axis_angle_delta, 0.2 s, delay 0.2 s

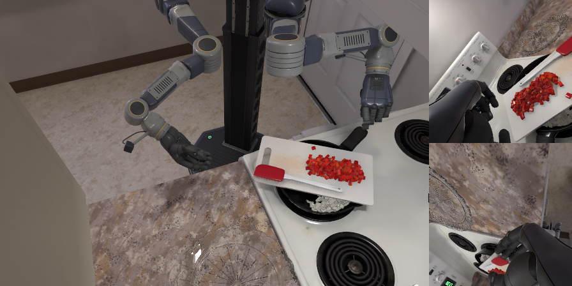R 562 170 1053, 0 99 14, 0 14 -99, 30, tips 15 24 125, 21 69 125, 4 70 125, -12 70 122, -28 72 109. L 276 540 1100, 19 16 -97, -96 -19 -22, 25, tips 17 -19 106, 16 -74 108, 6 -44 74, -10 -40 66, -22 -39 60. Camera 1016 470 1829, -53 -30 -79, -46 89 -3

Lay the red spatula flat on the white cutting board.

done
